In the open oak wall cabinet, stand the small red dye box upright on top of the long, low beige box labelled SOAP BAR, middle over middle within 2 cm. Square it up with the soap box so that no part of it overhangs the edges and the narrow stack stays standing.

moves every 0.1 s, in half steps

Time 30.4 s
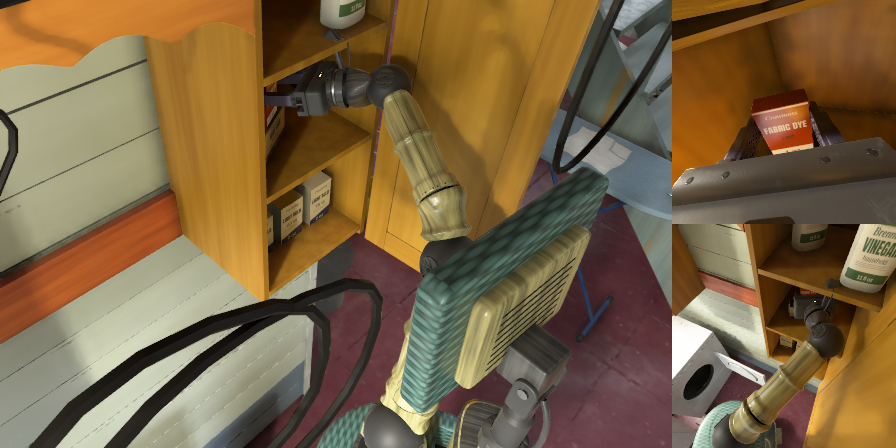C545 R478646476406522526526500596059e559671398

R500502500500500500529
hold
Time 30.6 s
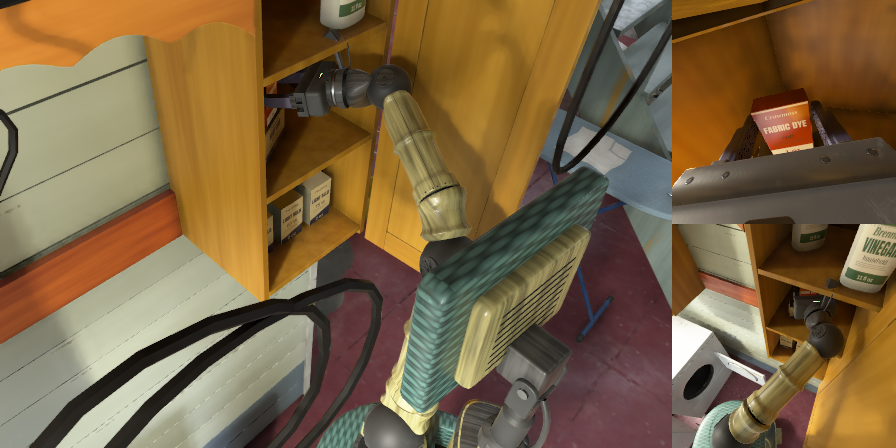C545 R478646476406522526526500596079e559671397

hold
hold
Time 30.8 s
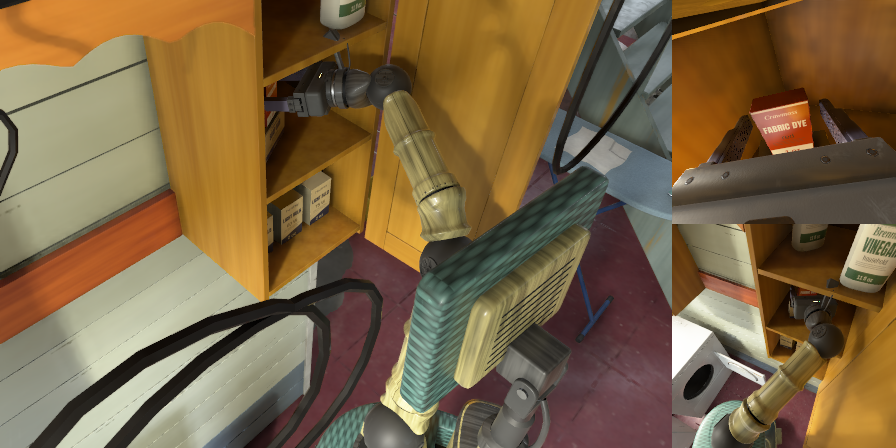C545 R478646476406522526526500596088e559671397

hold
R509498498
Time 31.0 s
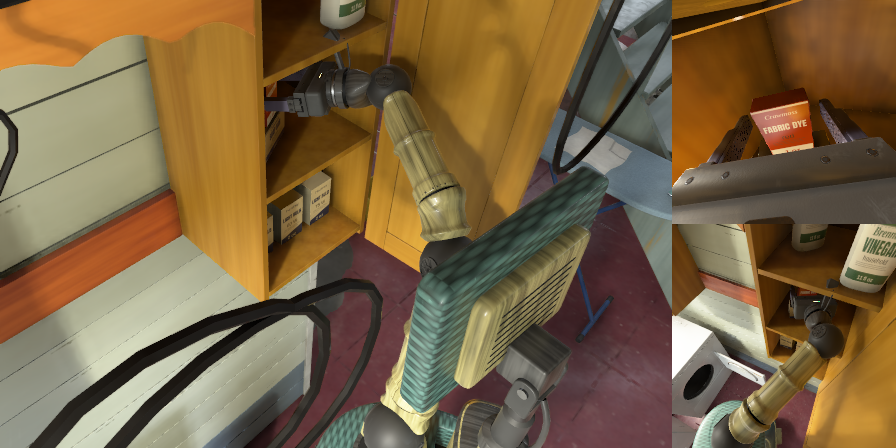C545 R478646476406522526526500596088e559671397

R518496494
R534494487500502498500
